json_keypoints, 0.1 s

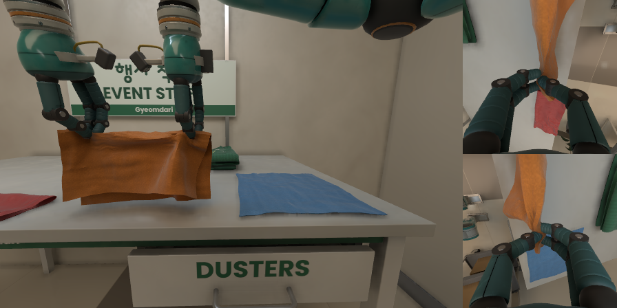R 486 77 959, 28 1 -96, 96 1 28, 0, tips 0 -4 142, 12 6 144, -12 7 145. L 480 269 962, 29 0 -96, -96 0 -29, 0, tips 0 5 143, 12 -6 145, -12 -5 144. Base. Head 0 9. Camera 187 0 961, 99 0 -15, 0 -100 0
{"right": {"points": [452.1, 75.5, 1074.0, 476.5, 76.5, 956.1, 495.7, 76.7, 961.7], "thumb": [0.0, -3.9, 142.1], "index": [11.5, 6.0, 144.1], "middle": [-11.5, 6.6, 144.8]}, "left": {"points": [445.4, 268.4, 1076.5, 470.5, 268.8, 958.7, 489.6, 268.9, 964.5], "thumb": [0.0, 4.9, 142.6], "index": [11.5, -6.1, 144.6], "middle": [-11.5, -5.5, 144.4]}, "base": [0.0, 0.0, 0.000], "head": [0.000, 0.150]}

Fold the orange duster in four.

{"right": {"points": [428.1, 74.9, 1071.2, 452.3, 75.4, 953.2, 471.5, 75.5, 958.8], "thumb": [0.0, 13.6, 131.5], "index": [11.5, -8.3, 137.1], "middle": [-11.5, -8.6, 137.5]}, "left": {"points": [421.0, 268.9, 1074.0, 445.8, 268.9, 956.2, 465.0, 268.9, 961.9], "thumb": [0.0, -13.1, 131.4], "index": [11.5, 9.6, 136.7], "middle": [-11.5, 10.2, 136.4]}, "base": [0.0, -0.1, 0.000], "head": [-0.003, 0.150]}
